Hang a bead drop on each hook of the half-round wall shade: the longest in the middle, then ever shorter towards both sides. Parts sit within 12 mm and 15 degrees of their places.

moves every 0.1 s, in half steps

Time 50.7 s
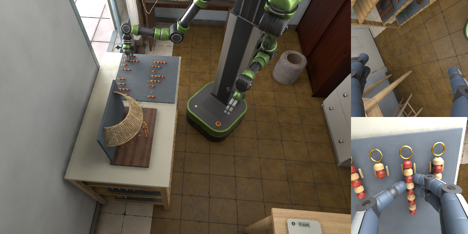C559 R417828571500600500509500600010t500487645i512513647m488514647e505779586 L593829462468585458551553568126t500575645i512426647m488426646e653778542

R477486489i500496498
R458494490
R461506493
R480514497
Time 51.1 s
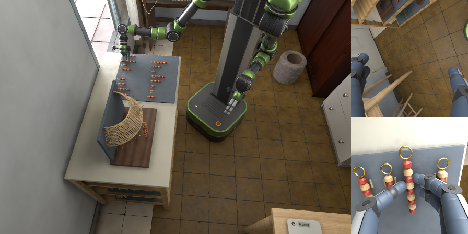C559 R411828569501600500509500600010t500487645i512513646m488514646e499776585 L592829462468585458551553568126t500575645i512426647m488426646e653778542

R496508501
R503490501
R503470501
R502454499
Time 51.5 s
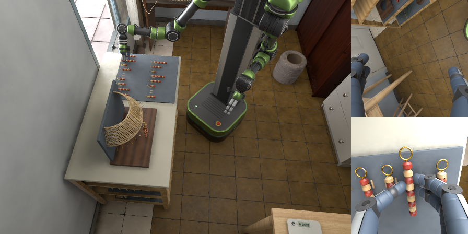C559 R411826569500600500509500600010t500486645i512513646m488514646e498776585 L593829462468585458551553568126t500575645i512426647m488426646e653778542

R502462499
R503478501
R503492501
hold
hold
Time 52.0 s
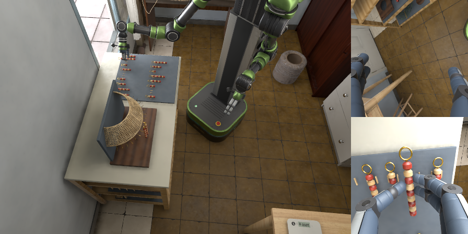C559 R411822569500600500509500600010t500486645i512513646m488514646e498775585 L593829462468585458551553568126t500575645i512426647m488426646e653778542

R510490480495498510500
R518480455488498521500t500503499i500497499
R528472430483496530500
R535466415479496535500m500497499
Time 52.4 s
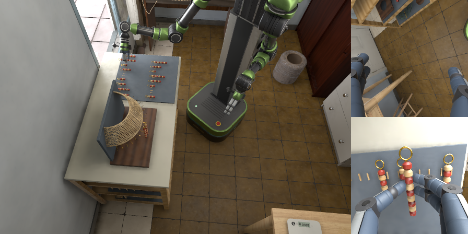C559 R412820563490599494508507599010t500486645i512513646m488514646e505779584 L592829462468585458551553568126t500575645i512426647m488426646e653778542

R541466400477494538500t500502500i500498500
R546470392477494538500
R549474387478494540500
R552478384476494540500
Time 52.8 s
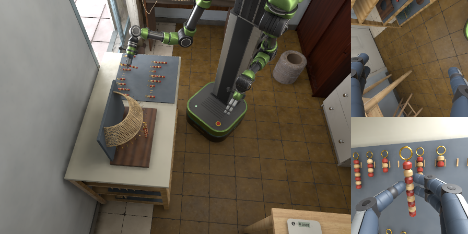C559 R420814543467592480501521598011t500486645i512513647m488514646e521786581 L593829462468585458551553568126t500575645i512426647m488426646e653778542

R554482383476494540500
R555484382478494540500t500503499m500498499
R558484383478494540500
R558486383479492542500
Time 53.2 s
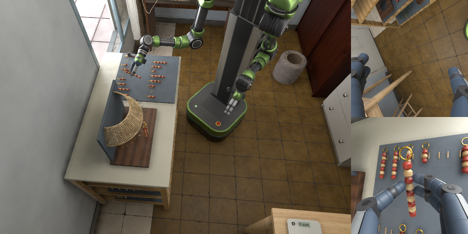C559 R429811521447578467490533594011t500486645i512513647m488514646e538789581 L593829462468585458551553568126t500575645i512426647m488426646e653778542

R559486385481492541500
R559488385483494542500
R561488385485496541500
R562492384488496543500
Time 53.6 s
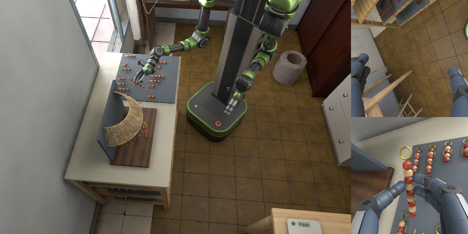C559 R439808500430558457477538589011t500486645i512513647m488514646e547790584 L593829462468585458551553568126t500575645i512426647m488426646e653778542

R563492386491498541500
R563492386493500541500
R563492386496502537500
R565492385498506537500
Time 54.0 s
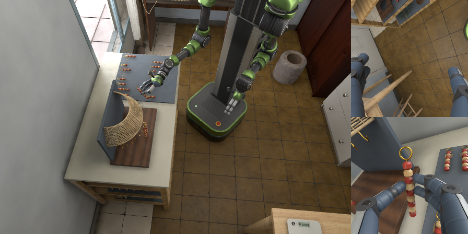C559 R450806479418537455468535588011t500486645i512513647m488514646e547790583 L593829462468585458551553568126t500575645i512426647m488426646e653778542

R565494385502510535500
R565494385506512534500
R564494383507516531500
R564492383508520529500
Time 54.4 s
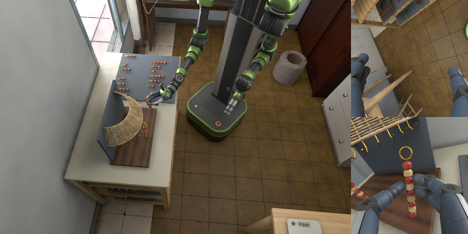C559 R462805458409519463468526591011t500486645i512513647m488514646e542789572 L593829462468585458551553568126t500575645i512426647m488426646e653778542

R562488382513522523500
R554486385515524518500
R544480391519526512500
R532474399520526508500
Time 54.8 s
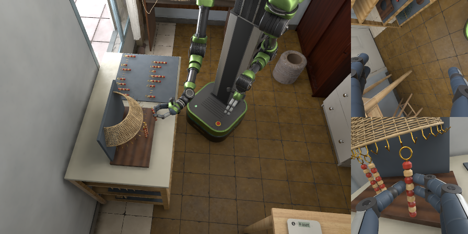C559 R472803437403509478480514597011t500486645i512513647m488514646e540782548 L593829461468585458551553568126t500575645i512426647m488426646e653778542

R519472412520524501500
R509474431518520498500
R505482460
R501490485
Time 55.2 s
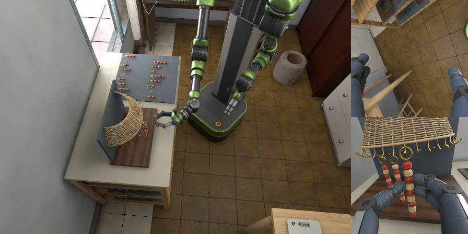C559 R474798423401509492492503600011t500486645i512513647m488514646e540771528 L593829461468585458551553568126t500575645i512426647m488426646e653778542

R500498500
hold
R499498503500500500500
hold
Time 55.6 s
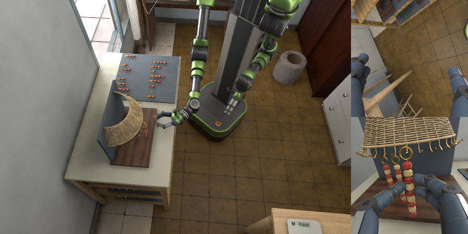C559 R474798423401510492493502600011t500486645i512513647m488514646e540770527 L593829462468585458551553568126t500575645i512426647m488426646e653778542

hold
hold
hold
R499498504
R500498506
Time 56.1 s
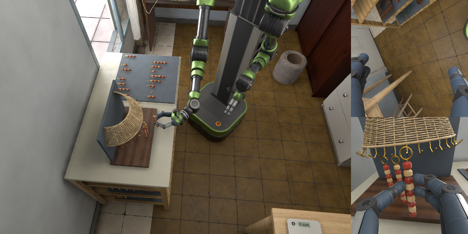C559 R474798423401510493493502600011t500486645i512513647m488514646e540770527 L593829461468585458551553568126t500575645i512426647m488426646e653778542

hold
R499498504
hold
hold
R483500500
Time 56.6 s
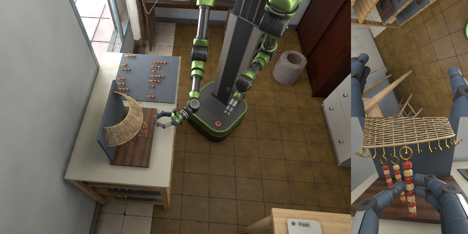C559 R474798423401510492493502600011t500486645i512513647m488514646e540771528 L593829461468585458551553568126t500575645i512426647m488426646e653778542

R467502497502500499500
R459502498
R461504499
R467506501
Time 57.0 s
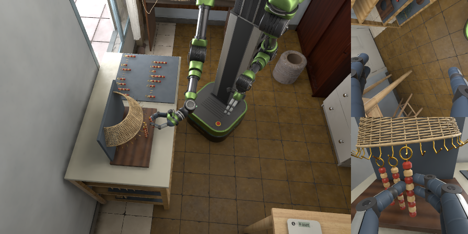C559 R467799422401510493493501600011t500486645i512513647m488514646e537768525 L593829461468585458551553568126t500575645i512426647m488426646e653778542

R473508501
R479510501
R481512500
R485512501
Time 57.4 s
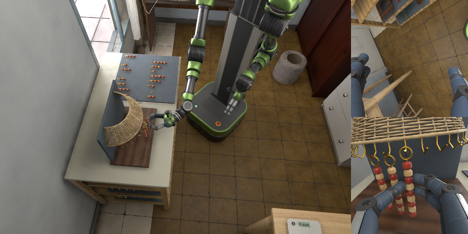C559 R463802422401510493493501600011t500486645i512513647m488514646e535766523 L593829461468585458551553568126t500575645i512426647m488426646e653778542

R490512502
R494508502
hold
hold
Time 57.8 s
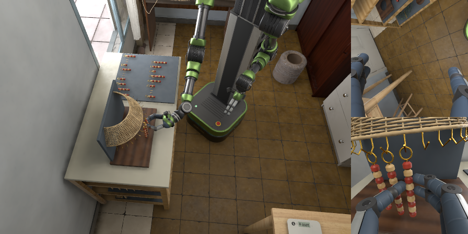C559 R462803422401510493493501600011t500486645i512513647m488514646e534765522 L593829461468585458551553568126t500575645i512426647m488426646e653778542

hold
R503498503t500501500i500499500m500499500
R508498504t500499500i500499500m500499500
R517498505t500498500i500502500m500502500
R529498504t500497500i500503500m500503500
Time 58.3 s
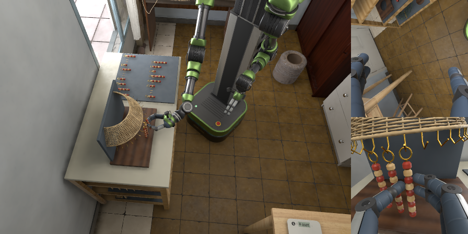C559 R463803422401510493493501600013t500484646i512514647m488515646e534765522 L593829461468585458551553568126t500575645i512426647m488426646e653778542

R549498506
R563500509t500498500m500501500
R558508520495494498500
R541518532487486494500m500501500
